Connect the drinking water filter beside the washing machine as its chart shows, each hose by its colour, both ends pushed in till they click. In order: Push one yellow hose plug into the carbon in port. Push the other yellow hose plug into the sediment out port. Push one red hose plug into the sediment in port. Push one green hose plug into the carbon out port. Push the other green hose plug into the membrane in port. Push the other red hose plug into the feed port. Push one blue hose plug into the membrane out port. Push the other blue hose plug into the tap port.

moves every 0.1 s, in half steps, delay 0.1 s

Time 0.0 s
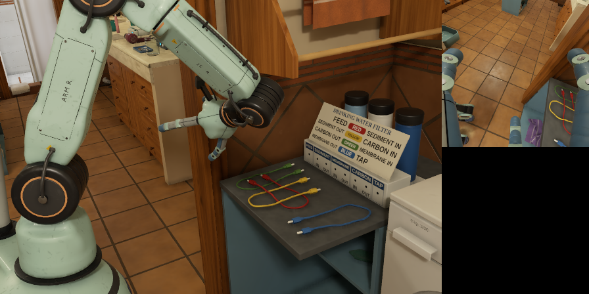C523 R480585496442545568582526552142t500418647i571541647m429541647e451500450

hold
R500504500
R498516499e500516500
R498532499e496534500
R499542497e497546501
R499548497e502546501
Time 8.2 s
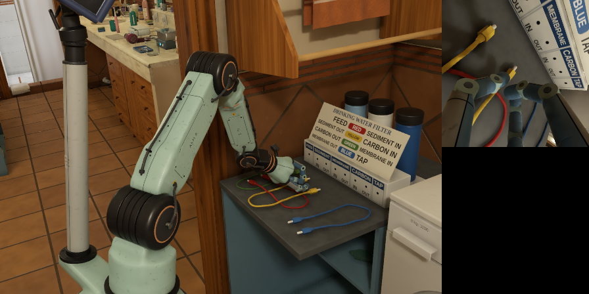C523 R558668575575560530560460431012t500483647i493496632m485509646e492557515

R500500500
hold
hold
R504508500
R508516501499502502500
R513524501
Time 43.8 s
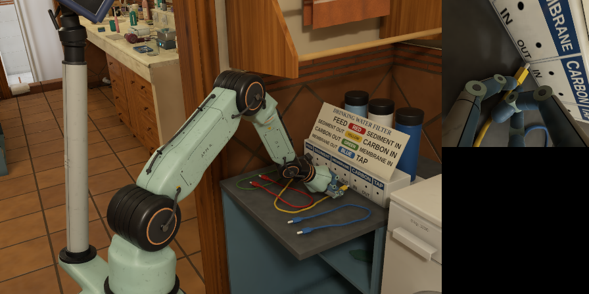C523 R586678575572560536566460436011t500493643i483490607m491509648e508570514

Rt500487500i504503510m488499499
Rt500488500i503502508m487499500
Rt500493498i503501507m486498502
Rt500503496i503501507m488497504
Rt500511495i502501507m494493503
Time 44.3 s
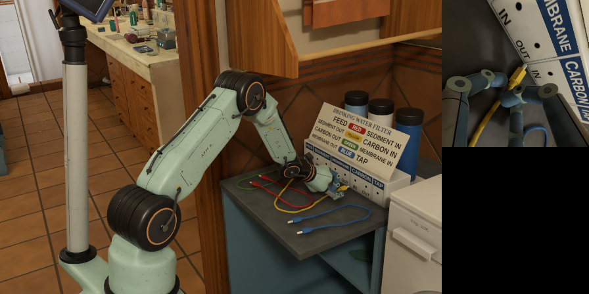C523 R586677575571560536566460436017t500479640i490494623m486510645e508570514

Ri502502507m500490502
Ri502502505m502488501
Rt500503498m501487500
Rm496491502
Rm491495503
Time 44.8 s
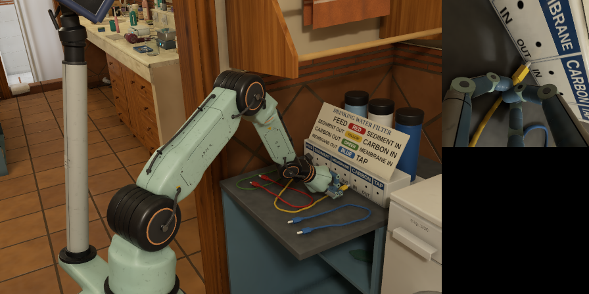C523 R586678575571560536566460436006t500488637i490495629m491506647e508570514

Rm486499503
R501502503m484501502
R501494503m486501501
R500492500m487503501
Rm488507502
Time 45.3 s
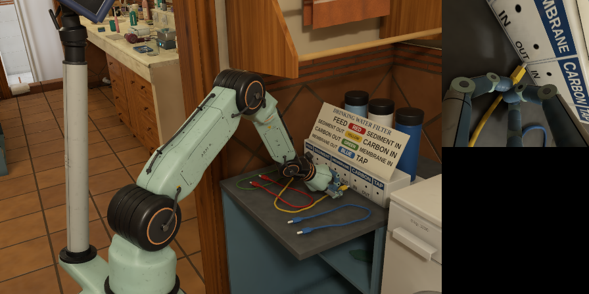C523 R586676575571560536566460436010t500488636i490496629m484506647e507570513

Rm494509502
Rm500509503
Rt500503497m501507501
Rt500502501m505497498
Rt500501503m504493497
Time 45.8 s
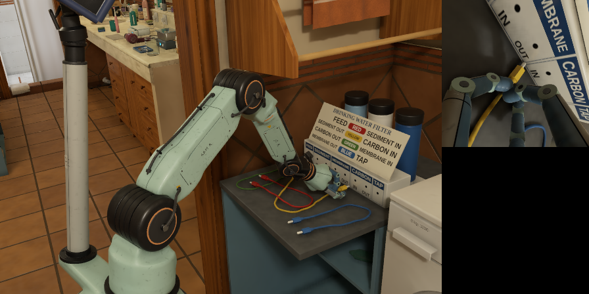C523 R586676575571560536566460436016t500488636i490496630m481517649e507569513

Rt500500503m502494498
Rt500500502m500497499
Rt500500502
Rt500500502
Rt500499502
Rt500497502
Rt500496503
Rt500495504
hold
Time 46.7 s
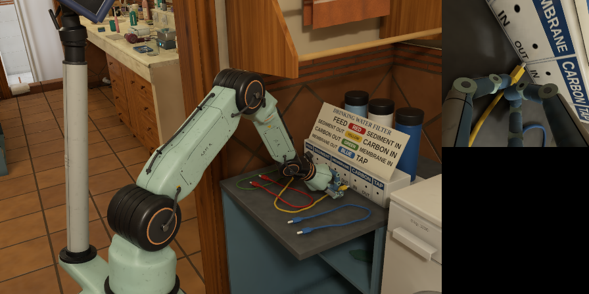C523 R586676575571560536566460436014t500482646i493496632m484510646e507569513

hold
R500490500
R497480501500498500500
R491474501
R487470499500498500500
R488478502
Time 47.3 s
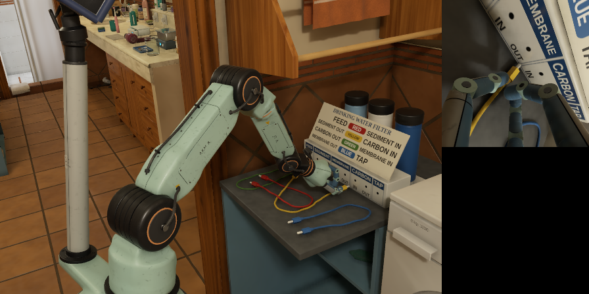C523 R585672575571560537567460437015t500481647i493496632m484510646e506566512

R492490503500498500500
hold
hold
hold
Rt500502500i514507511m501499500
Ri516509512
